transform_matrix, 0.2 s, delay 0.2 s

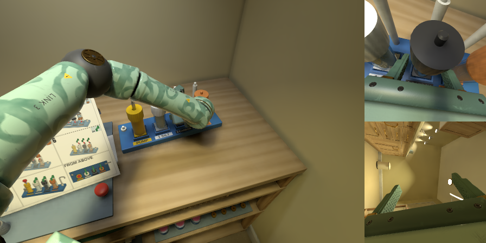R -191 -203 744, -79 54 29, 0 -47 88, 110. L 615 203 942, 57 47 -68, 63 -77 0, 68. Base. Camera 127 27 1423, 67 23 -71, 33 -94 0
right matrix: -0.614 -0.001 -0.790 -0.191 -0.695 -0.474 0.541 -0.203 -0.375 0.880 0.291 0.744; gripper: 0.110
left matrix: 0.524 0.634 0.569 0.615 0.427 -0.774 0.468 0.203 0.737 -0.002 -0.676 0.942; gripper: 0.068
base: 0.000 0.000 0.000

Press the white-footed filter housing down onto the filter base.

right matrix: -0.614 0.000 -0.790 -0.191 -0.695 -0.474 0.540 -0.203 -0.374 0.880 0.291 0.744
left matrix: 0.524 0.634 0.569 0.589 0.428 -0.774 0.468 0.181 0.737 -0.002 -0.676 0.943
